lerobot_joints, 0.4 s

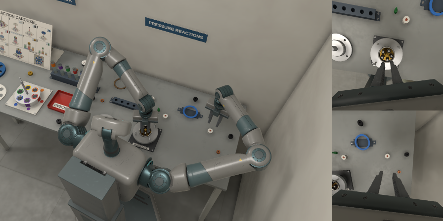R joints 120 55 -105 110 -71 94 -124, 537 -320 201, -1 0 -100, -4 -100 0, 36. L joints 122 12 -105 133 110 -64 138, 354 -1 124, 0 0 -100, 44 -90 0, 20. Torso joints 585. Base. Camera -421 -423 1623, 52 21 -83, 46 -89 6
{"right_j1.pos": 120.1, "right_j2.pos": 54.7, "right_j3.pos": -105.0, "right_j4.pos": 110.0, "right_j5.pos": -70.5, "right_j6.pos": 93.6, "right_j7.pos": -124.3, "right_grip.pos": 28, "left_j1.pos": 122.4, "left_j2.pos": 11.9, "left_j3.pos": -105.2, "left_j4.pos": 132.5, "left_j5.pos": 109.7, "left_j6.pos": -64.2, "left_j7.pos": 137.9, "left_grip.pos": 15, "t1.pos": 585.3, "forward.pos": 0.0, "left.pos": 0.0, "turn_left.pos": 0.0}

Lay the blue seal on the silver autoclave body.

{"right_j1.pos": 120.1, "right_j2.pos": 54.7, "right_j3.pos": -105.0, "right_j4.pos": 110.0, "right_j5.pos": -70.5, "right_j6.pos": 93.6, "right_j7.pos": -124.3, "right_grip.pos": 28, "left_j1.pos": 122.9, "left_j2.pos": 12.2, "left_j3.pos": -104.4, "left_j4.pos": 132.2, "left_j5.pos": 111.0, "left_j6.pos": -64.8, "left_j7.pos": 137.3, "left_grip.pos": 15, "t1.pos": 585.3, "forward.pos": 0.0, "left.pos": 0.1, "turn_left.pos": 0.0}
